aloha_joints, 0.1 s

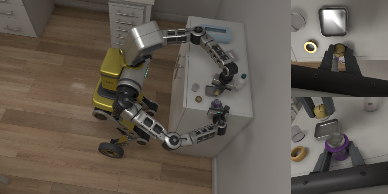R joints 72 21 -79 59 -41 58 -81, 546 38 16, -7 92 -39, 100 8 0, 38. L joints 101 18 -93 70 99 -94 134, 528 82 86, 1 0 -100, 99 -13 1, 24. Torso joints 262. Base. Camera 235 -791 1289, -7 51 -86, 97 25 7
[1.765, 0.317, -1.619, 1.223, 1.735, -1.640, 2.344, 0.22, 1.248, 0.365, -1.371, 1.026, -0.717, 1.019, -1.418, 0.34, 0.262, 0.000, 0.000, 0.000]

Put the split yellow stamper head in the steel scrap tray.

[1.755, 0.446, -1.614, 1.367, 1.725, -1.639, 2.360, 0.18, 1.248, 0.365, -1.371, 1.027, -0.717, 1.019, -1.418, 0.00, 0.262, 0.000, 0.000, 0.000]
